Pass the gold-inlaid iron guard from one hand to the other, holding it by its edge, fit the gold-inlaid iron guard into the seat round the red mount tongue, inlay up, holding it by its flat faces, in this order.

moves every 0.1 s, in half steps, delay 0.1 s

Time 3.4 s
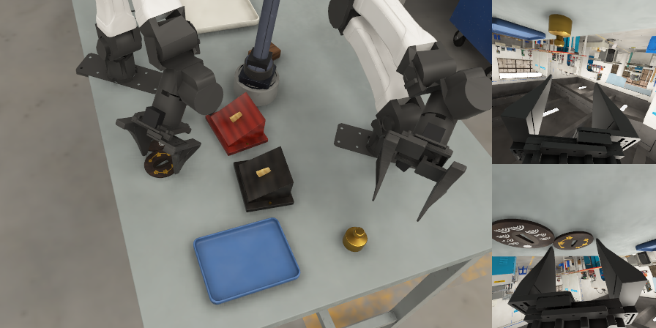C553 R475675376470581449586499448075 L578650342453531417581479446073

L473468491513496516500
R499522503 L453452490520498521500
L435438491522504525500
R496496500503498501500 L429432493520508526500
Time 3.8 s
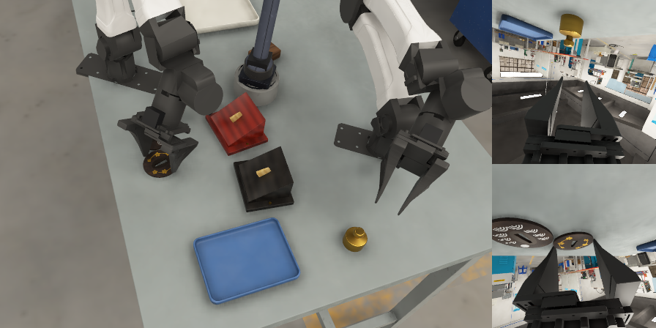C553 R474675376469580449586500448065 L571648343447534423580490441038

R488456495501494506500 L427438497522510525500
R495428491496484509500 L427446501523512524500
R508408489487470509500 L427452506524514521500
R523402488478458505500 L427454510524516521500
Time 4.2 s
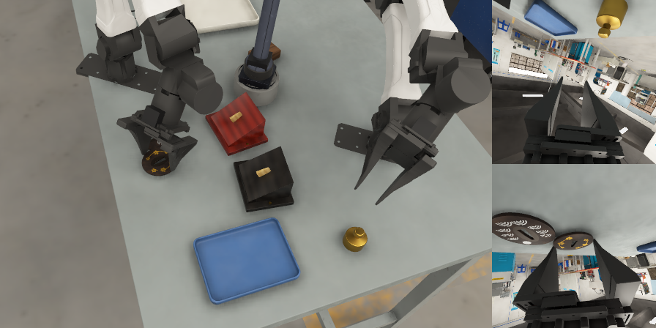C553 R474671376470580449588502452065 L560642344436538433574505433038

R533414494474450502500 L429458516525518519500
R533436503476444506500 L434464520527520518500
R530456510479442506500 L438470525530520514500
R526472516479442508500 L441474530531520513500
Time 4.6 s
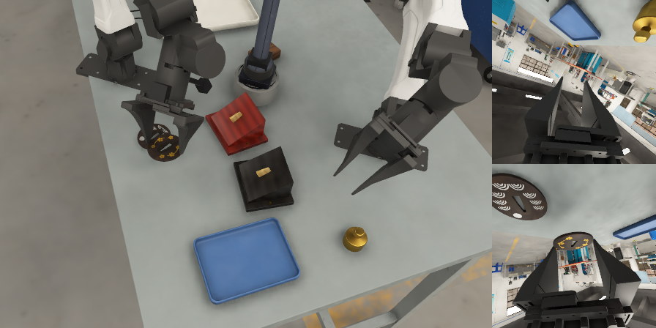C553 R479660377484574435596497472065 L550639346427540444566519427038

R525478519481440507500 L442476536533520512500
R530476519479440506500 L441476539536520513500
R535472516478438505500 L441474539538520512500
R535472516478438505500 L441468539538520512500
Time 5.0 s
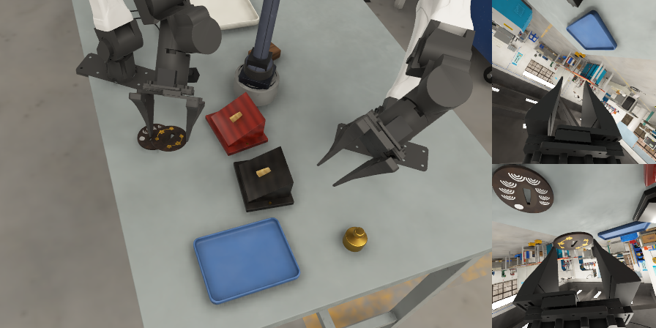C553 R480658381497569428600500496065 L543637349421544457558531425038

R535472516476436506500 L441464539539520510500
R535472516476436506500 L442464541539522510500
R536474518476436506500 L443466542539522507500
R537472519476436506500 L446470548541522506500
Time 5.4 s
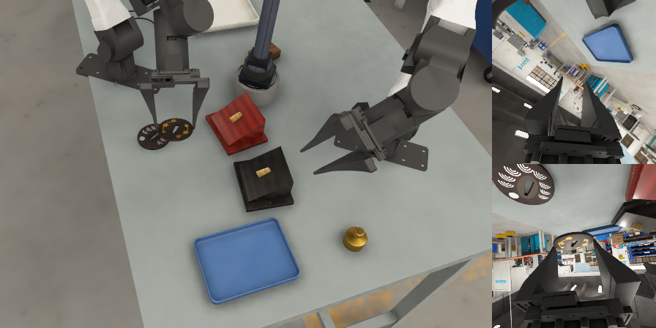C553 R483656383513564424598502518065 L536633352417546469551543425038

R539472520476434506500 L448474551542520503500
R538472521476434506500 L452476556541520502500
R537472524475432504500 L455476557541520502500
R533474526474432506500 L457478557540520500500
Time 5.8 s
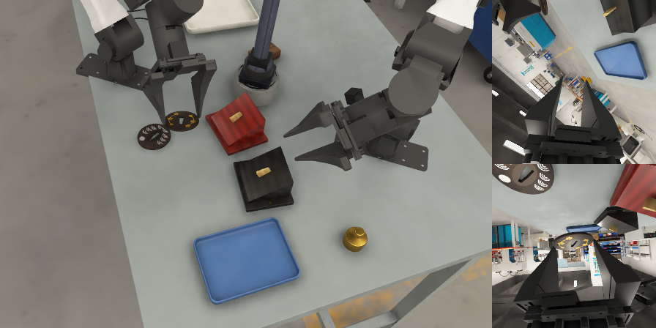C553 R486652387533557425589508545065 L528631358414549487543556429038

R529474526474432506500 L460478558542520499500
R525478528475434508500 L464480561541520497500
R524482530478434509500 L466482562542520494500
R523486533478434509500 L470484565541518493500
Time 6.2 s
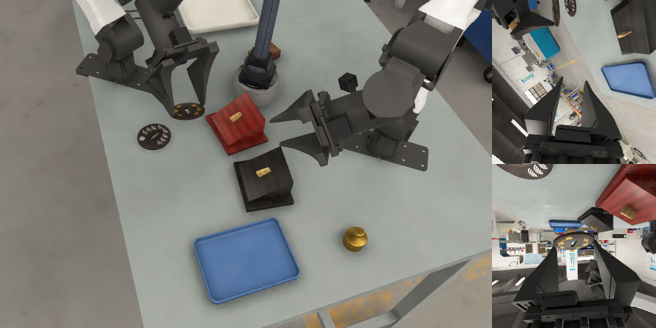C553 R488650390549552430576514564065 L523630364414551500538565435038

R521490537479434508500 L471486566541518493500
R522488538479434508500 L472488568540518491500
R520484539478436509500 L474488569541518488500
R524474539476436506500 L475490571540518486500
